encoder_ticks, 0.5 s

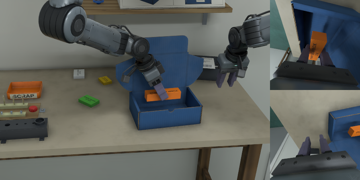R joints -51 19 -24 115 23 -41 9, 137 -200 151, 34 0 -94, -2 100 0, 32. L joints -19 20 -38 95 -32 -42 -19, 172 18 108, 1 -47 -88, 100 2 0, 37. Torso joints 727. Base. Camera -969 351 746, 87 -18 -47, -19 -98 2
1463,2266,1773,3360,2305,1579,2152,32,1832,2281,1621,3132,1679,1565,1835,37,727,0,0,2048

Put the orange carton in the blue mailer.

1463,2266,1773,3360,2306,1579,2152,32,1890,2233,1585,2932,1745,1676,1755,52,727,0,0,2048
